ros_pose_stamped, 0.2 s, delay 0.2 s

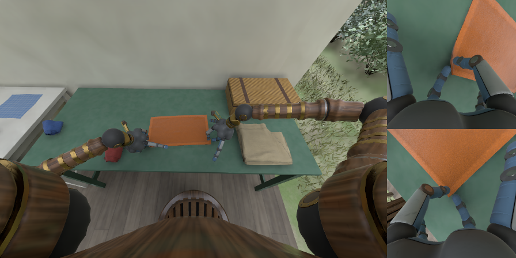R 510 -113 835, 0 43 -90, 0 -90 -43, 14, tips 0 -18 179, 139 0 164, 0 15 180, -138 0 164. L 488 301 835, 43 -11 -90, 87 -23 44, 15, tips 0 19 180, 139 0 163, 0 -16 179, -140 0 162. Base. Head 0 56. Camera 105 1 1553, 56 0 -83, 1 -100 0
right_pose: {position: {x: 0.5100, y: -0.1130, z: 0.8353}, orientation: {x: -0.975, y: 0.000, z: -0.001, w: 0.221}}
right_gripper: {position: 0.0141}
right_thumb: {thumb_x: 0.0000, thumb_y: -0.0182, thumb_z: 0.1790}
right_index: {index_x: 0.1389, index_y: 0.0000, index_z: 0.1635}
right_middle: {middle_x: 0.0004, middle_y: 0.0155, middle_z: 0.1797}
right_ring: {ring_x: -0.1385, ring_y: 0.0001, ring_z: 0.1637}
left_pose: {position: {x: 0.4883, y: 0.3014, z: 0.8355}, orientation: {x: 0.771, y: 0.595, z: 0.139, w: 0.178}}
left_gripper: {position: 0.0153}
left_thumb: {thumb_x: 0.0000, thumb_y: 0.0191, thumb_z: 0.1799}
left_index: {index_x: 0.1392, index_y: -0.0001, index_z: 0.1632}
left_middle: {middle_x: -0.0003, middle_y: -0.0158, middle_z: 0.1794}
left_ring: {ring_x: -0.1401, ring_y: 0.0000, ring_z: 0.1624}
base: {forward: 0.0000, left: 0.0000, turn_left: 0.000}
head: {pan: 0.005, tilt: 0.979}

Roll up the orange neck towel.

right_pose: {position: {x: 0.5097, y: -0.1220, z: 0.8433}, orientation: {x: -0.975, y: 0.000, z: -0.001, w: 0.221}}
right_gripper: {position: 0.0212}
right_thumb: {thumb_x: 0.0000, thumb_y: -0.0202, thumb_z: 0.1790}
right_index: {index_x: 0.1450, index_y: 0.0000, index_z: 0.1584}
right_middle: {middle_x: 0.0004, middle_y: 0.0205, middle_z: 0.1787}
right_ring: {ring_x: -0.1461, ring_y: 0.0001, ring_z: 0.1579}
left_pose: {position: {x: 0.4794, y: 0.3040, z: 0.8435}, orientation: {x: 0.772, y: 0.595, z: 0.139, w: 0.177}}
left_gripper: {position: 0.0210}
left_thumb: {thumb_x: 0.0000, thumb_y: 0.0210, thumb_z: 0.1783}
left_index: {index_x: 0.1464, index_y: -0.0001, index_z: 0.1574}
left_middle: {middle_x: -0.0003, middle_y: -0.0207, middle_z: 0.1784}
left_ring: {ring_x: -0.1461, ring_y: 0.0000, ring_z: 0.1574}
base: {forward: 0.0000, left: 0.0001, turn_left: 0.000}
